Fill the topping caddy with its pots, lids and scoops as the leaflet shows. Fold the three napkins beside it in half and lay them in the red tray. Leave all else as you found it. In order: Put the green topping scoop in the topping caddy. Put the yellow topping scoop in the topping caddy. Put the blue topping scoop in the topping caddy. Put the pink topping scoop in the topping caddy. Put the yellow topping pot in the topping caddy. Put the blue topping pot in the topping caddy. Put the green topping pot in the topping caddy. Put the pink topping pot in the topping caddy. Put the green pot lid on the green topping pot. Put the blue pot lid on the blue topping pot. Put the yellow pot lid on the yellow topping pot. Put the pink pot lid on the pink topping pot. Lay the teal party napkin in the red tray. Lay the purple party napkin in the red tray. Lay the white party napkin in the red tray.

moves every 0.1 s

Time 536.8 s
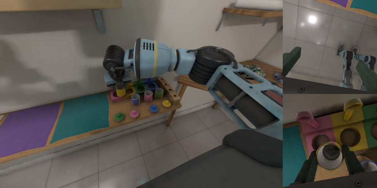C546 R470593347489594532595500532047e552540318 L397555248500600500594500534110e370509177 E480546

R511498525
R522499519
R525500514
R521502509
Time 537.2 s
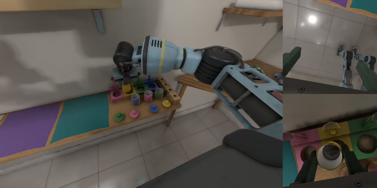C546 R478593356489594533595500532047e558541318 L397555248500600500594500534110e370509177 E480546

R513506505
R505509502
R501506500
hold
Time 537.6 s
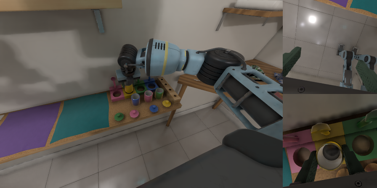C546 R480595356489594533595500532047e561542318 L397555248500600500594500534110e370509177 E480546

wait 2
R500500500
R500501500
R500503499
R500505499
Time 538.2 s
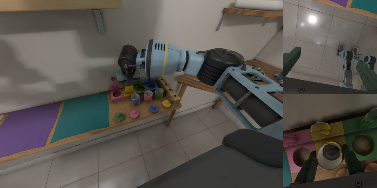C546 R480596356489594533595500532047e561542318 L397555248500600500594500534110e370509177 E480546

R500506500
R500506500
R500505500
R500505500
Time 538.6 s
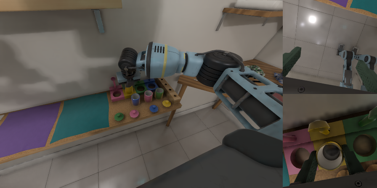C546 R480598356489594533595500532047e561543318 L397555248500600500594500534110e370509177 E480546

R500506500
R500506500
R500506500
R500506500
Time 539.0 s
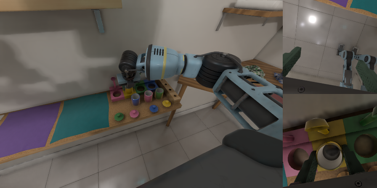C546 R480601356489594533595500532047e561545318 L397555248500600500594500534110e370509177 E480546

R500506500
R500505500
R500500500
hold
hold
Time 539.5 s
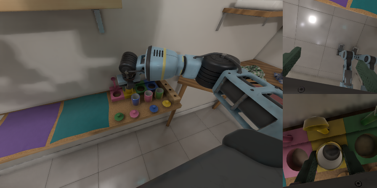C546 R480602356489594533595500532047e561545318 L397555248500600500594500534110e370509177 E480546

hold
hold
hold
R500500500500500500511
hold
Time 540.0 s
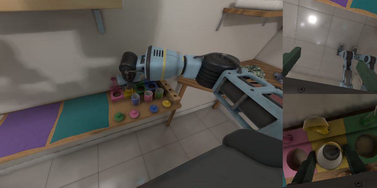C546 R480602356489594533595500532054e561545318 L397555248500600500594500534110e370509177 E480546

hold
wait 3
R500495500
R500489499
R501481497
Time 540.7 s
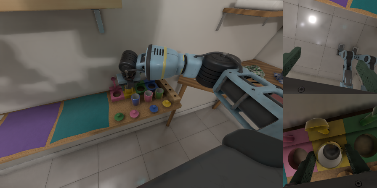C546 R480600356489594533595500532058e561544318 L397555248500600500594500534110e370509177 E480546

R503478495
R508482486
R514488477
R518494471
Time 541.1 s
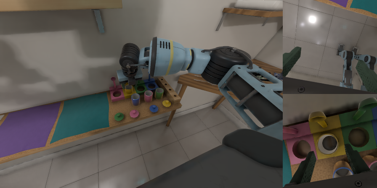C546 R483593352489594533595500532058e566541318 L397555248500600500594500534110e370509177 E480546

R519497471
R516502475
R513506480
R507511488
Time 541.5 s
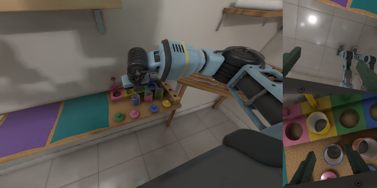C546 R490593340489594533595500532058e574541318 L397555248500600500594500534110e370509177 E480546

R503512496
R500508500
hold
hold
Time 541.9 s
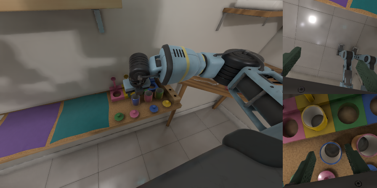C546 R491596339489594533595500532058e574542318 L397555248500600500594500534110e370509177 E480546

hold
R500502500
R500504500
R500506500
R499507500
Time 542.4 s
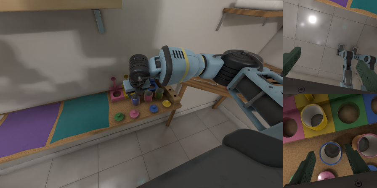C546 R491597339489594533595500532058e574543318 L397555248500600500594500534110e370509177 E480546

R499510500
R500512500
R501511500
R500509500
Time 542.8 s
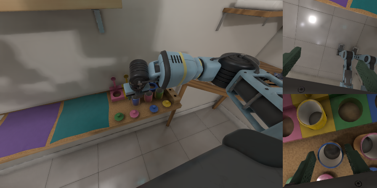C546 R491602339489594533595500532058e574545318 L397555248500600500594500534110e370509177 E480546

R500506500
R500505500
hold
hold
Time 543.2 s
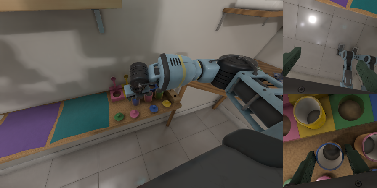C546 R491604338489594533595500532058e574546318 L397555248500600500594500534110e370509177 E480546

hold
R500500500499500500496
hold
R500500500500500500496
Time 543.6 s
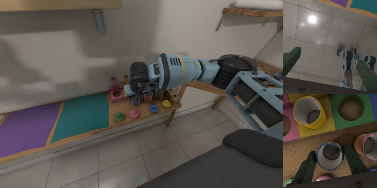C546 R491604339489594532595500532054e574547318 L397555248500600500594500534110e370509177 E480546

hold
R500500500500500500496
hold
R500500500500500500496
hold
R500500500500500500496
R500500500500500500505
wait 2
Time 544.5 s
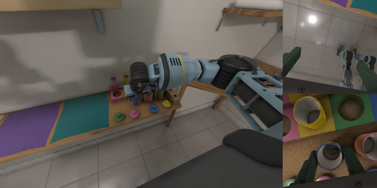C546 R491604339489594532595500532048e574547318 L397555248500600500594500534110e370509177 E480546

R500494500
R500488500
R500481500
R500476499
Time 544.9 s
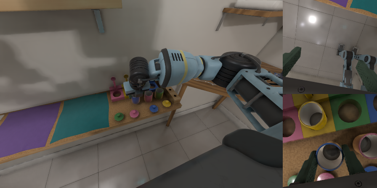C546 R491600338489594532595500532048e574544318 L397555248500600500594500534110e370509177 E480546

R501470500
R502467503
R510475512e508484498
R518485521
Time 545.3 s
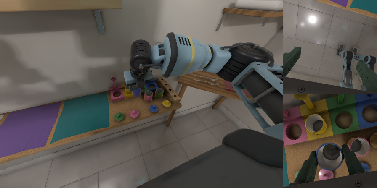C546 R494587342489594532595500532048e576538317 L397555248500600500594500534110e370509177 E480546

R523494526501500500500
R523498528
R523500529
R523500528
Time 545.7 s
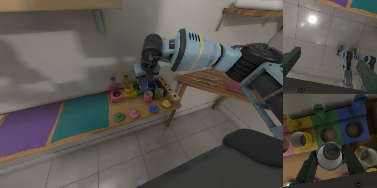C546 R504586354489594533595500532048e583538316 L397555248500600500594500534110e370509177 E480546

R524500528
R523500528
R523502527
R521506525
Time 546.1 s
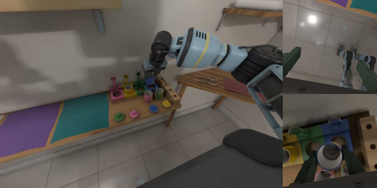C546 R514587365489594533595500532048e589539314 L397555248500600500594500534110e370509177 E480546

R514514517
R506521507
R501520501
R500514500
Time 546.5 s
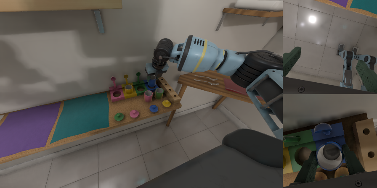C546 R516594368489594533595500532048e590543314 L397555248500600500594500534110e370509177 E480546

R500507500
hold
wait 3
R500501499
R500503499
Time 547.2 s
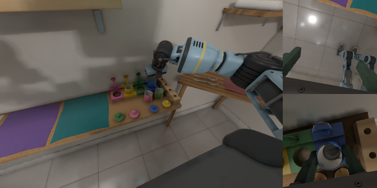C546 R516596368489594533595500532048e590544314 L397555248500600500594500534110e370509177 E480546

R500505499
R500505499
R500505500
R500505500
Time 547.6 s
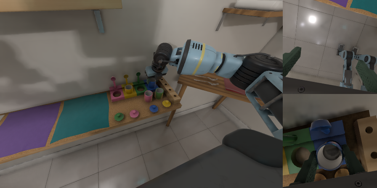C546 R516598368489594533595500532048e591545314 L397555248500600500594500534110e370509177 E480546

R500506500
R500506500
R500505500
R500505500
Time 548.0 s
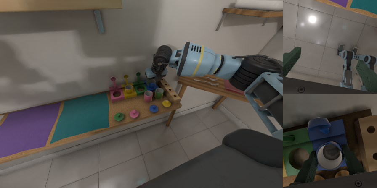C546 R516600368489594533595500532048e591546314 L397555248500600500594500534110e370509177 E480546

R500506500
R500506500
R500506500
R500506500
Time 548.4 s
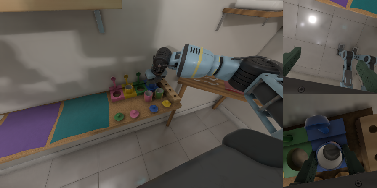C546 R516602368489594533595500532048e590547314 L397555248500600500594500534110e370509177 E480546

R500500500
hold
hold
hold
hold
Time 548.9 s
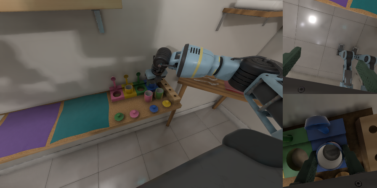C546 R516602368489594533595500532048e591547314 L397555248500600500594500534110e370509177 E480546

hold
R500500500500500500510
hold
hold
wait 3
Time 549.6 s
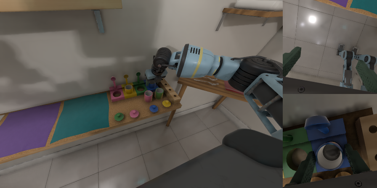C546 R516602368489594533595500532058e590547314 L397555248500600500594500534110e370509177 E480546

R500495499
R500489498
R501482498499500500500
R502479496
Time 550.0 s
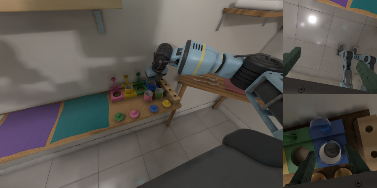C546 R516598367489594532595500532058e591545314 L397555248500600500594500534110e370509177 E480546

R507482487
R512488477
R516494471
R517497470
